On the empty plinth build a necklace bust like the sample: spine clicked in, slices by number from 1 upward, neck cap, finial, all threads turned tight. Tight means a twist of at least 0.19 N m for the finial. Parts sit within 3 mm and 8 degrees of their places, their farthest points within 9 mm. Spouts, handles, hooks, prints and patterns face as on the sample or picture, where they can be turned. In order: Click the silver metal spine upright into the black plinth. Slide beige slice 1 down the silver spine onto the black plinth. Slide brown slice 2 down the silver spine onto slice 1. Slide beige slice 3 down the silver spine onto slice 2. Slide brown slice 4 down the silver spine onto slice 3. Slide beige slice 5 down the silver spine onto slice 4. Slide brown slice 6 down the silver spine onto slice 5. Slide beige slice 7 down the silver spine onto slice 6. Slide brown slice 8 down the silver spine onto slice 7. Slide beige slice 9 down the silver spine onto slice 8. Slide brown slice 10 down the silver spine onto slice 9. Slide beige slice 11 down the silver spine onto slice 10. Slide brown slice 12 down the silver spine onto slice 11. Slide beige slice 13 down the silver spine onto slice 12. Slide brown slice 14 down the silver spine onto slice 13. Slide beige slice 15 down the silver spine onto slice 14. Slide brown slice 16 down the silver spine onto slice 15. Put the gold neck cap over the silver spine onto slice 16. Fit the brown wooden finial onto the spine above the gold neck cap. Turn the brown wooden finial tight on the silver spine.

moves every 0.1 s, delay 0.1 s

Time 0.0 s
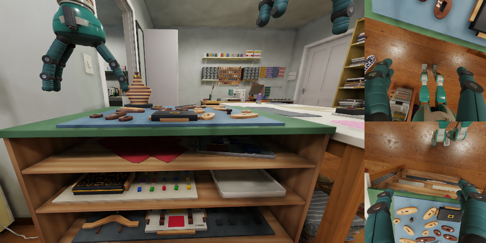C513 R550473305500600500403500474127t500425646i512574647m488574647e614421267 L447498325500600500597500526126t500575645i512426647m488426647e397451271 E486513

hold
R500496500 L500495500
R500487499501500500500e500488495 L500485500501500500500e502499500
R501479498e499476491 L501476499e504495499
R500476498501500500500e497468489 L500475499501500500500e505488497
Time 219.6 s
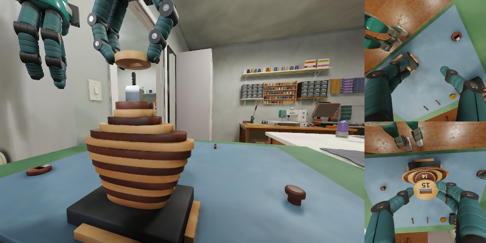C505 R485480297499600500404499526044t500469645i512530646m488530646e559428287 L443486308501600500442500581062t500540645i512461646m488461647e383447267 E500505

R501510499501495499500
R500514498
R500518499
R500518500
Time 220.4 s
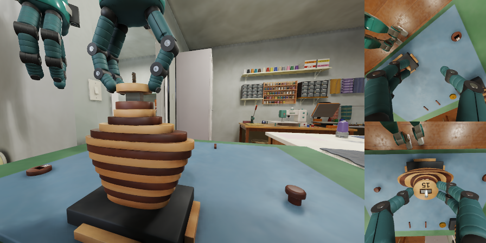C505 R485491297500600501403500522044t500469645i512530646m488530646e559433290 L443486308501600500442501581062t500540645i512461646m488461647e384447267 E500505

Rt500499500i500501500m500501500e500498499
Rt500498500i500502500m500502500
Rt500497500i500503500m500503500
Rt500496500i500504500m500503500
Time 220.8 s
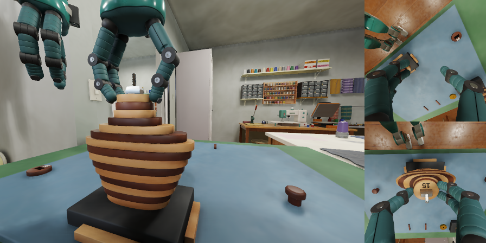C505 R485494297500600501403500522048t500468645i512532647m488533647e559434290 L443486308501600500442500581062t500540645i512461646m488461647e384447267 E500505

R500500500t500495500i500504500m500504500
hold
Rm500502500
hold
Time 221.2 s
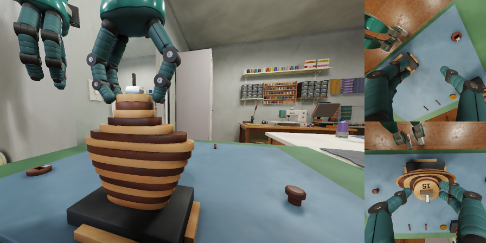C505 R485494297500600501403500522057t500463645i512536646m488537647e559434290 L443486308501600500442501581062t500540645i512461646m488461647e383447267 E500505

Ri500501500
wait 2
R497493490 L491510506500495500500t500499500i500501500m500501500
R496486479 L479521512500489500500t500495500i500504500m500504500
R497480471500498500500 L467533518500483500500t500497500i500503500m500503500
R504479470500494500500 L460541522500478500500t500497500i500503500m500503500
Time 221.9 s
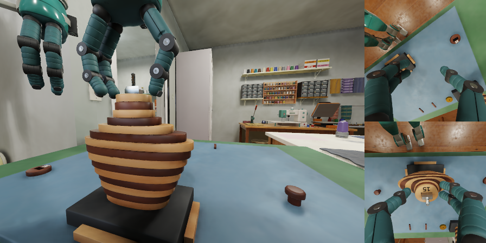C505 R484491293500600501403500522058t500462645i512537646m488537647e559432289 L438490310501600500436501577060t500539646i512462646m488462647e381449265 E500505

R526484480500485500500e526492494 L456545525500476500500t500492499i500507499m500507499
R550491494500476500500e549502497 L455546526500476500500t500497500i500502500m500502500
R562495501499472500500e561511497 L457546525500477500500t500501500
R562496503499471500500e560514493 L462544523501479500500
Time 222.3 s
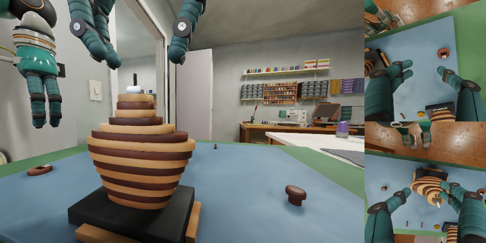C505 R495485284499600501400499501058t500462645i512537646m488537647e570429287 L420509321501600499414501551048t500532645i512467646m488467646e376456261 E500505

R553498503500475499500e549514491 L471542516501485500500t500502500
R542498502500480499500e539510489 L481535510501490501500m500499500
R529499502500486499500 L491521505500495501500
R519499502500491499500 L498509502
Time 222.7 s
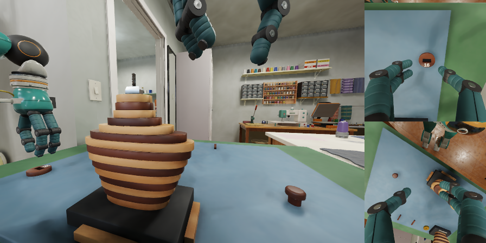C505 R517483285499600501406499465058t500462645i512537646m488537647e592434283 L407527328501600500404501529052t500535645i512466646m488466647e375462261 E500505

R514499501500494499500 L500502501
R510500500500495499500
R506500500 L500500499
hold
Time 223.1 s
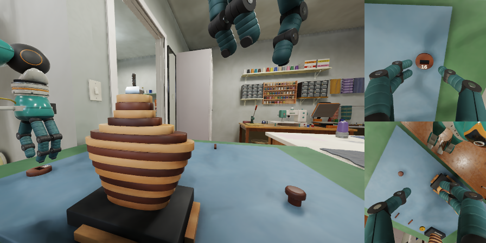C505 R524483285500600500411500455058t500462645i512537646m488537647e598436280 L406529328501600499404501528052t500535645i512466646m488466647e375463261 E500505

hold
hold
L500508499
L500515498501500501500
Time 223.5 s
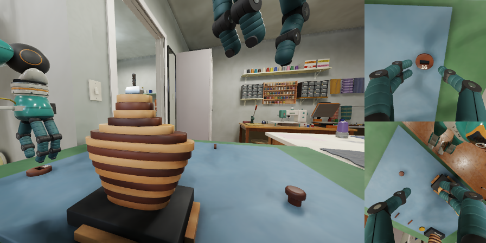C505 R525483285500600500411500454058t500462645i512537646m488537647e598436280 L406530328501600500404501528052t500535645i512466646m488466647e375462261 E500505

L500517498
L500514499
L500513500
L500512500
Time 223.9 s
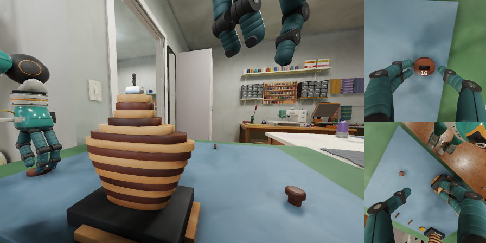C505 R525483286500600500411500454058t500462645i512537646m488537647e598436280 L406536328500600500404500528052t500535645i512466646m488466647e375464261 E500505

L500507500
hold
hold
L500502500499500500500t500496500i500504500m500504500
L500502500499500499500t500488500i500512500m500512500
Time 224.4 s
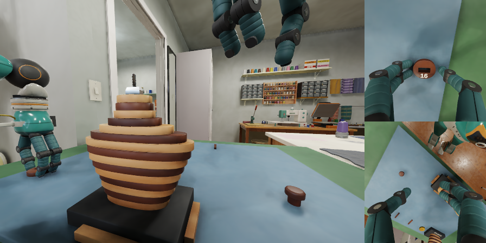C505 R525483286500600501411500454058t500462645i512537646m488537647e598436280 L406538328500600500404500528052t500535645i512466646m488466646e375465261 E500505

hold
L501502500t500488500i500506500m500510500
Lt500495498i500500499m500500499
Lt500490497i500504498m500503498
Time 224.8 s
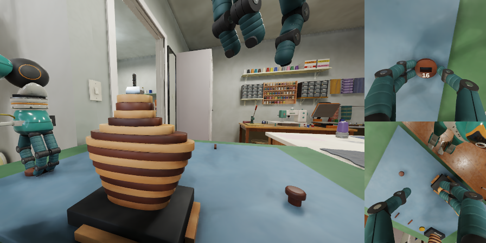C505 R525483286500600500411500454058t500462645i512537646m488537647e598436280 L406538328500600500404500527041t500532646i512474647m488474647e375465261 E500505

Lt500486496i500507498m500507498
hold
L502501499500500499500t500486497i500509498m500509498
L502500499
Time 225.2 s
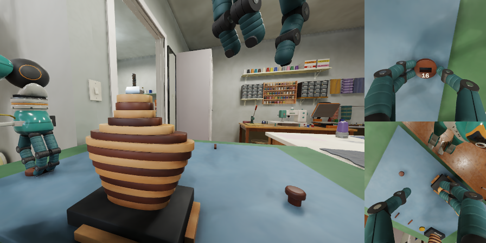C505 R525483286500600500411500454058t500462645i512537646m488537647e598436280 L406538328500600500404500527040t500531645i512474646m488473646e375465262 E500505

L502496500
L502484499499501499500
L503471498500504500500
L513459492500514500500
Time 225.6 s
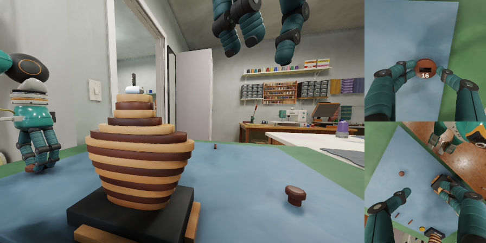C505 R525483286500600500411500454058t500462645i512537646m488537647e598436280 L406533327501600500404501529039t500530645i512474646m488473646e375465261 E500505

L525453485500526500500
L534452480500536500500e503481499
L539452477499543500500
L541452475499545500500
